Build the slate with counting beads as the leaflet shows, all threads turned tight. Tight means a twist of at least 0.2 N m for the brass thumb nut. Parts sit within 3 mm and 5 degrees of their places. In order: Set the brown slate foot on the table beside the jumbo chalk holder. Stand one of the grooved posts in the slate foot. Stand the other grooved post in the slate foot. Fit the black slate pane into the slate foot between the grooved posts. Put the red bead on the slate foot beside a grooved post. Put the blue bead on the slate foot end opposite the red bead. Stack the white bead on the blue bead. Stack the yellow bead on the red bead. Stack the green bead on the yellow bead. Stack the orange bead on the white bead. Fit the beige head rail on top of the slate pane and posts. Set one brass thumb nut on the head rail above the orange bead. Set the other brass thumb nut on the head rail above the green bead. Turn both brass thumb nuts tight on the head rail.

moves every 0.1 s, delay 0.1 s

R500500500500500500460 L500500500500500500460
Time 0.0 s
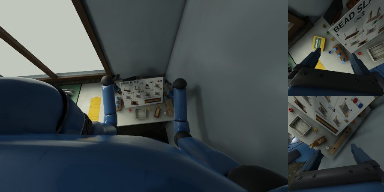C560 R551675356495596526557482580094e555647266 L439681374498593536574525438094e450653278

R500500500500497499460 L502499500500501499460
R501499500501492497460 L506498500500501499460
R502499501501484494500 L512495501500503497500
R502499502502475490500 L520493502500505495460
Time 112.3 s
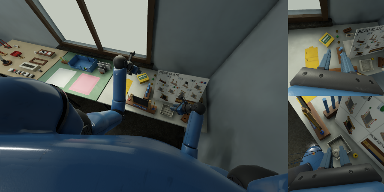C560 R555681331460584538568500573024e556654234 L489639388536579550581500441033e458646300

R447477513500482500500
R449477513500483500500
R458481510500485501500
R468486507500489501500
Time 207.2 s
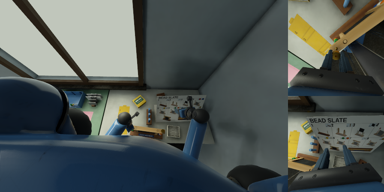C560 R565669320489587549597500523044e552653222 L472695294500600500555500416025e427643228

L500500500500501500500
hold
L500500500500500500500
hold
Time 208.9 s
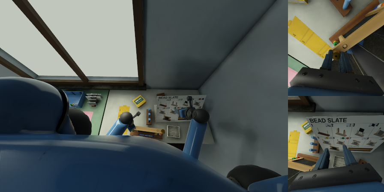C560 R565669320489587549597500523044e552653222 L475698295500600500554500416025e428644230

L500504500
L500502500
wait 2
R499500500500498499494
R498501499500494497500
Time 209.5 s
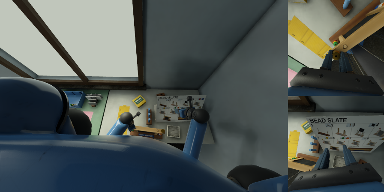C560 R565669320489587549597500523044e552653222 L475699295500600500554500416025e428644230

R497502498500487493500
R495503497500481490500
R493503497501477488500
R493504496501474487500
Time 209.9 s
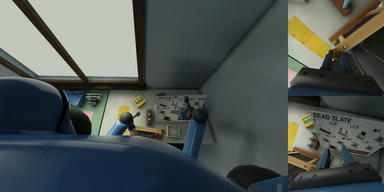C560 R563670319489588547591490540038e552653222 L475699295500600500554500416025e428644230

R493504496501472487500
R493504496501472487500
R493504496501472487500
R493505495501471487500
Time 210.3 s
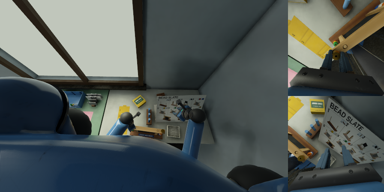C560 R560672317488589543564474572038e553653221 L475699295500600500554500416025e428644230

R493504495501471488500
R493504495501471488500
R493504496501471488500
R493504496501471488500
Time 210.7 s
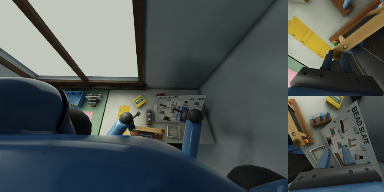C560 R557674315487591539521464591038e553653220 L475699295500600500554500416025e428644230

R493503495501471489500
R494504495501471489500
R494504495501471489500
R494504495501471489500
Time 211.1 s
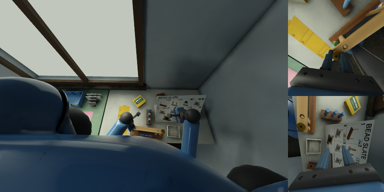C560 R554676313486593535473463589038e554653220 L475699295500600500554500416025e428644230

R494503495501471490500
R494503494501471490500
R494504494502470490500
R494504494502470491500
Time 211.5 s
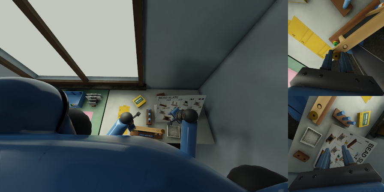C560 R551677311487594531432469567038e554653219 L475699295500600500554500416025e428644230

R494503495501470491500
R495503495501470491500
R495503495501470491500
R495504494501470491500
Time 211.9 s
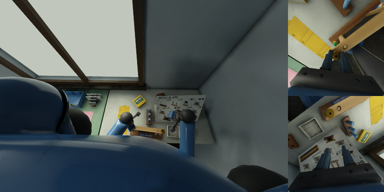C560 R549679308487595527406479528038e555653218 L475699295500600500554500416025e428644230

R495503494501470492500
R495503494501470492500
R495503494501470492500
R495503494501470493500
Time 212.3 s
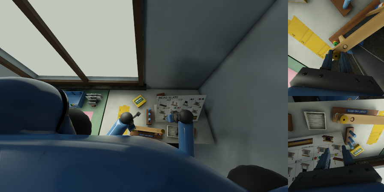C560 R547681306488597523402492483038e555653218 L475699295500600500554500416025e428644230

R495503494501470493500
R495503494501470493500
R496503494501469493500
R496503494500469493500
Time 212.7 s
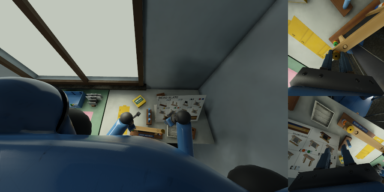C560 R544682303489598519419503441038e556653217 L475699295500600500554500416025e428644230

R496503494500470494500
R496503495501470495500
R496503494501469494500
R496503493500469494500
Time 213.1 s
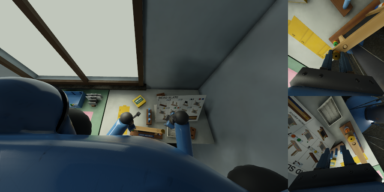C560 R543683300490598515455509411038e557652216 L475699295500600500554500416025e428644230

R497503493500469495500
R497502494500469495500
R496502494500469495500
R496502494500469496500
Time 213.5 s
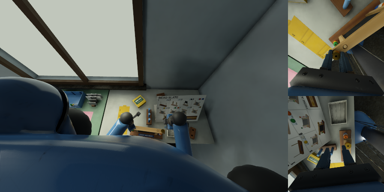C560 R541685297492599511502512401038e558652216 L475699295500600500554500416025e428644230

R497503494500469496500
R497503494500470496500
R497502494499470496500
R497502494499469496500
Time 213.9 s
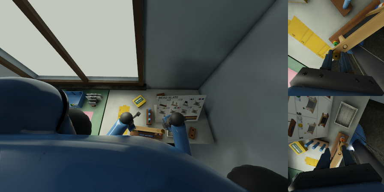C560 R540686295494599508548510413038e559652215 L475699295500600500554500416025e428644230

R498502494499469497500
R498502494499471497500
R498501496500482498500
R499500499500494500500
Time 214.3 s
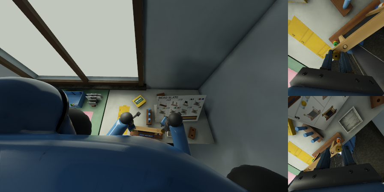C560 R539687292496600504582506443038e559652215 L475699295500600500554500416025e428644230

R500500500
hold
hold
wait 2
R500500501
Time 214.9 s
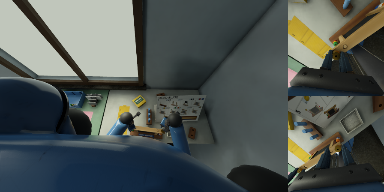C560 R538687291496600504585506448038e559652215 L475699295500600500554500416025e428644230

hold
hold
hold
R499500497499487499500
R498501495499473497500
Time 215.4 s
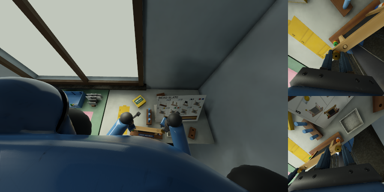C560 R538687291496600504586505450038e559652215 L475699295500600500554500416025e428644230

R497502494499469497500
R497502494499470498500
R498502495499475498500
R499501496499481499500
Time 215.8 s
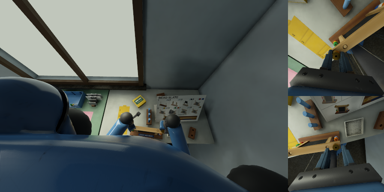C560 R537688289499600501600501492038e560652215 L475699295500600500554500416025e428644230

R500501497499488499500
R500500499499494500500
hold
R500500500
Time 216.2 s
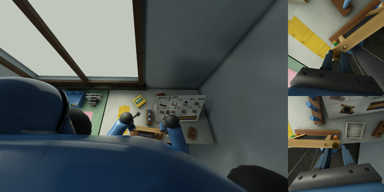C560 R537688288500600500600500508038e561652215 L475699295500600500554500416025e428644230

R500500500500500500500
R500500500
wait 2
R499503500
R499508499
R499513499500499499500
R499516500
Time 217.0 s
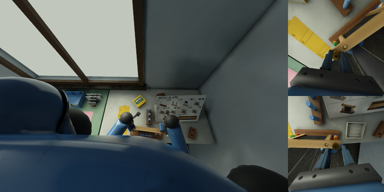C560 R537690288500600500600500508038e561652214 L475699295500600500554500416025e428644230

R499517499
R500515499
R500511500
R500506501
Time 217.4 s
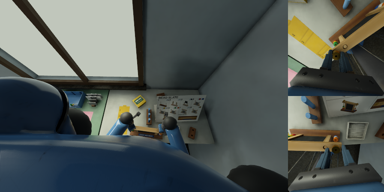C560 R537697287500600500600500509038e562652213 L475699295500600500554500416025e428644230

R500502500
hold
R499500500
hold
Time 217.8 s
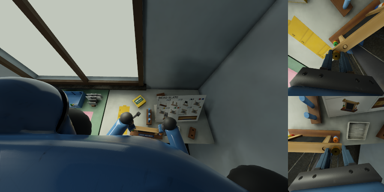C560 R537699287500600500600500509038e562651212 L475699295500600500554500416025e428644230

L500500500
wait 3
R500500500500500500496 L500500500500500500510
L500500500500500500508
hold
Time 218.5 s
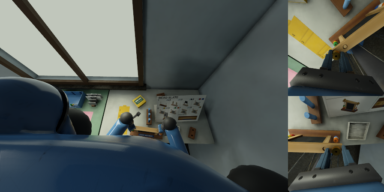C560 R536699287500600500600500509038e562651212 L475699295500600500554500416025e428644230

hold
L500500500500499500500
R500500500500498500500 L500499500500491500500
R500500501500495500500 L500498500500481500500
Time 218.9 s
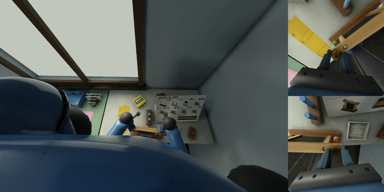C560 R536699287500600500600500510034e562651212 L475699295500600500556500417033e428644230

R500500501500496500500 L500498500500484500500
hold
hold
hold
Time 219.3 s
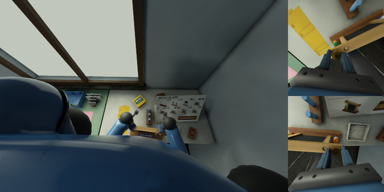C560 R536699287500600500599500514034e562651213 L475699295500600500570500428033e428644230

hold
R500500499
hold
hold
R500500500500500500483 L500500500500500500484
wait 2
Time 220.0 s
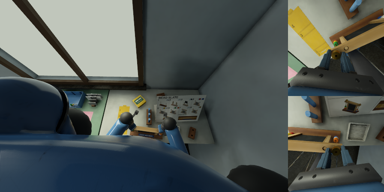C560 R536699287500600500599500514034e562651212 L475699295500600500570500428033e428644230

R500499500
R500499500500501500500 L499500500500501500500
R500499500500518500500 L499500500500519500500
R500499500500541500500 L499500500500541500500
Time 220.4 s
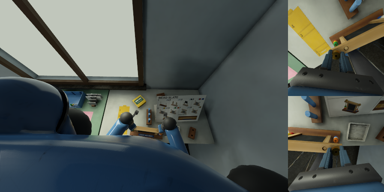C560 R536699287500600500599500513025e562651212 L475699295501600500569499428026e428644230

R500499500500553500500 L499500500500553500500
R500499500501555500500 L500500500500555500500
R500499500501556500500 L500500500500556500500
R500499500500556500500 L500500500500556500500
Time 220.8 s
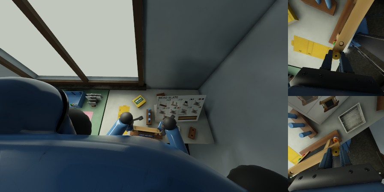C560 R536699287500600500584500445025e562651212 L475699295500600500505500400026e428644230

R500499500500556501500 L500500500500556500500
R500499500501555501500 L499500499500556500500
R500500500501556500500 L499500499500556500500
R500500500500556500500 L499500499500555500500
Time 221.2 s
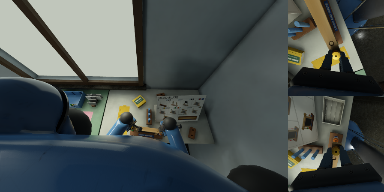C560 R536699287500600500514500401025e562651212 L475699295500600500428500431026e428644230

R500500500500555500500 L499500499500555500500
R500500500500556500500 L499500499500556500500
R500500500500556500500 L499500499500556500500
R500500500500555500500 L499500499500556500500
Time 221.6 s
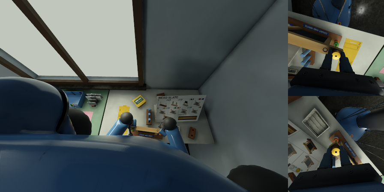C560 R536699287500600500435500424025e562651212 L475699295500600500400500507026e428644230

R500500500500555500500 L499500499500556500500
R500500500500556500500 L499500499500555500500
R500500500500556500500 L499500499500556500500
R500500500501556500500 L498500499500556501500
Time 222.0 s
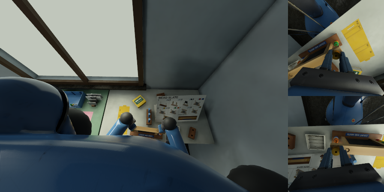C560 R536699287500600500400500498025e562651212 L475699295500600500439500579026e428644230

R500500500501556500500 L498500499500556501500
R500500500500556500500 L498500500500555501500
R500500500500556500500 L499500500500556501500
R500500500500555500500 L500500500500556500500
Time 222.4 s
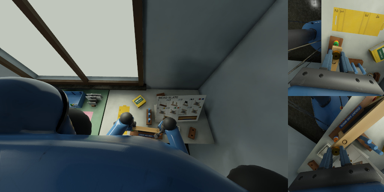C560 R536699287500600500432500573025e562651212 L474699295500600500519500598025e428644230

R500500500500555500500 L500500499500555500500
R500500500501556500500 L500500499500556500500
R500500500501556500500 L500500499500556500500
R500500500500556500500 L499500499500556500500
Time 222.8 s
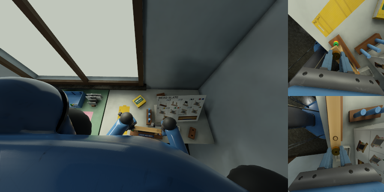C560 R536699287500600500509500600025e562651212 L475699295500600500586500551025e428644230

R500500500500556500500 L499500499500556500500
R500500500501554500510 L499500499500554500510
R500499500501537500508 L499500499500537500508
hold
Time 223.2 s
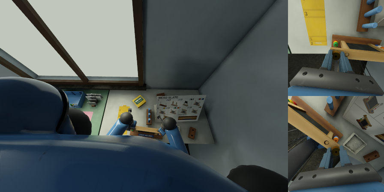C560 R536699287500600500580500560025e562651212 L475699295501600500595500470025e428644230

R500499500500503500500 L499500499500503500500
hold
R500500500
hold
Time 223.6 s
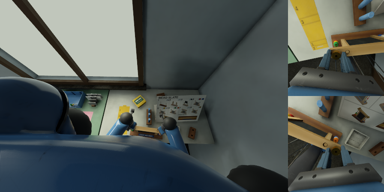C560 R537699287500600500587500549033e562651212 L475699295500600500590500457033e428644230

hold
hold
hold
R500500500500476500500 L500499500500476500500
R500500500500453500500 L500499500500453500500
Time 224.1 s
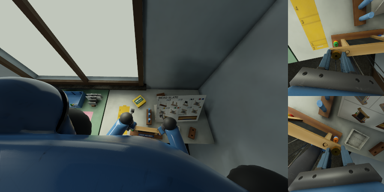C560 R537699287500600500585500553033e562651212 L475699295500600500593500462033e428644230

R500500500500445500500 L500500500499445500500
R500500500500444500500 L500500500499444500500
R500499500500444500500 L500500500500444501500
R500499500500444500500 L500500500500444501500
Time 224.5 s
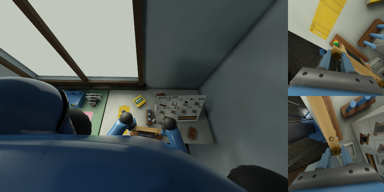C560 R537699287500600500518500598033e562651212 L475699295500600500590500543033e428644230

R500500499500445500500 L500500500500445500500
R500500499500445500500 L500500500500444500500
R500500500500444499500 L500500499500444500500
R500500500500444499500 L500500499500445500500
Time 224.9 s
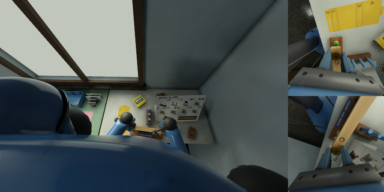C560 R537699287500600500439500579033e562651212 L475699295500600500528500596033e428644230

R500500500500444500500 L500499500500444500500
R500500500499445500500 L500499500500444500500
R500499500499445500500 L500500500500444500500
R500499500500444500500 L500500500500445500500
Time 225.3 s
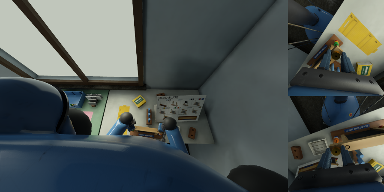C560 R537699287500600500400500507033e562651212 L475699295500600500446500584033e428644230

R500500500500444500500 L500500500500445500500
R500500500500445499500 L500500500500444500500
R500500500500444500500 L500500500500444500500
R500500500500444500500 L500500500500445500500
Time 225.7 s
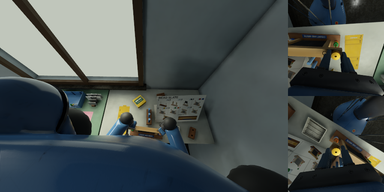C560 R537699287500600500429500430033e562651212 L475699295500600500401500516033e428644230

R500500500500445500500 L500500500500444500500
R500499500500445500500 L500500500500444500500
R500499500500444500500 L500499500500445500500
R500500500500444500500 L500499500500444500500
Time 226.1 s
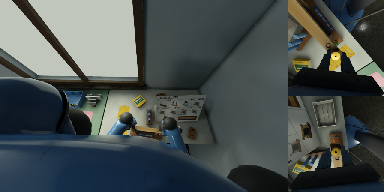C560 R537699287500600500505500400033e562651212 L474699295500600500422500437033e428644230

R500500500500444499500 L500500500500444500500
R500500500500444499500 L500500500500444500500
R500500500500444500500 L500500500500444500500
R500500500500445500500 L500500500500445500500
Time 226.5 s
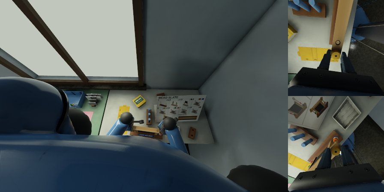C560 R537699287500600500578500438033e562651212 L475699295500600500496500400033e428644230

R500500500500445500500 L500500500500445501500
R500499500500448500500 L500500500500448501500
R500499500500468500500 L500500500500468500500
R500500500500489500500 L500500499500488500500
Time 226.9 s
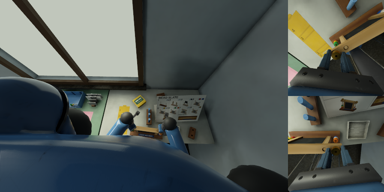C560 R537699287500600500599500510033e562651212 L475699295500600500567500426033e428644231

R500500500500498500500
L500499500
hold
R500500500500500500484 L500500500500501500484
L500500500
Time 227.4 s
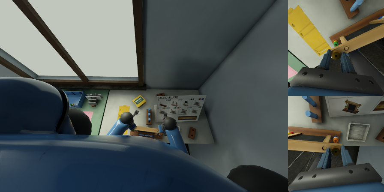C560 R537699287500600500599500515033e562651212 L475699295499600500570500429033e428644231

hold
hold
hold
hold
